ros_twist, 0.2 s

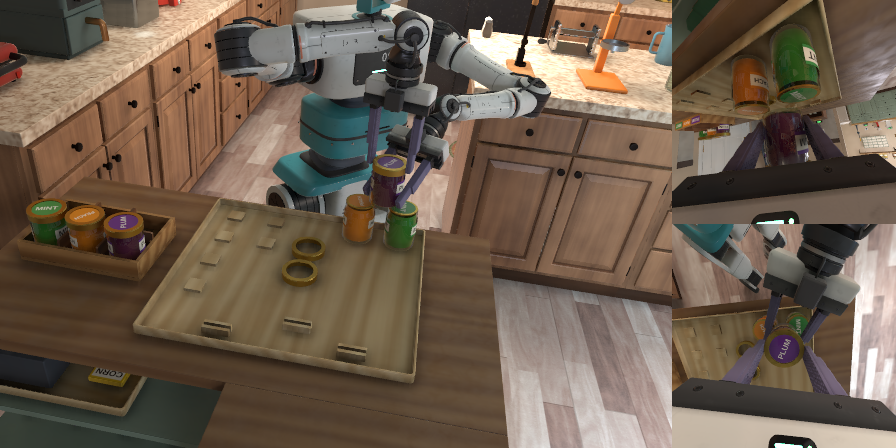R 409 -199 1112, 0 0 -100, 86 50 0, 71. L 411 -206 1038, 29 -83 -47, 95 33 0, 68. Base. Camera 1176 -938 1636, -66 52 -54, 58 81 8

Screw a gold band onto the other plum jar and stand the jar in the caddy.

right_twist: {linear: {x: 0.000, y: 0.000, z: 0.000}, angular: {x: 0.00, y: 0.00, z: -0.02}}
right_gripper: {position: 0.063}
left_twist: {linear: {x: 0.001, y: -0.004, z: 0.005}, angular: {x: 0.00, y: 0.00, z: 0.00}}
left_gripper: {position: 0.063}
cmd_vel: {linear: {x: 0.000, y: 0.000}, angular: {z: 0.00}}
